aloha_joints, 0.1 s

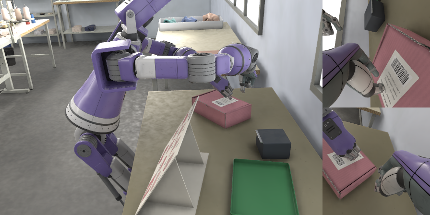R joints 120 27 -99 78 107 -55 -9, 566 -9 993, -17 -2 -99, 52 85 -11, 0, tips 13 58 114, 21 42 64, 5 41 65, -10 38 59. L joints 77 55 -71 120 29 -52 1, 532 146 907, 53 27 -80, -47 88 -2, 9, tips 16 -30 124, 15 -64 125, 6 -44 75, -10 -40 66. Torso joints 438. Base. Camera 246 -1370 1579, -3 90 -43, 100 1 -5
[1.349, 0.954, -1.231, 2.092, 0.499, -0.906, 0.011, 0.09, 0.016, -0.030, 0.124, 0.015, -0.064, 0.125, 0.006, -0.044, 0.075, -0.010, -0.040, 0.066, 2.087, 0.465, -1.722, 1.364, 1.873, -0.953, -0.153, 0.00, 0.013, 0.058, 0.114, 0.021, 0.042, 0.064, 0.005, 0.041, 0.065, -0.010, 0.038, 0.059, 0.438, 0.000, 0.000, 0.000]

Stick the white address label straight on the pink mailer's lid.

[1.371, 0.953, -1.231, 2.014, 0.555, -0.847, -0.048, 0.10, 0.016, -0.030, 0.125, 0.015, -0.064, 0.125, 0.006, -0.044, 0.075, -0.009, -0.040, 0.066, 2.086, 0.462, -1.721, 1.361, 1.874, -0.954, -0.156, 0.00, 0.012, 0.061, 0.112, 0.021, 0.042, 0.064, 0.005, 0.040, 0.064, -0.010, 0.038, 0.059, 0.438, 0.000, 0.000, 0.000]
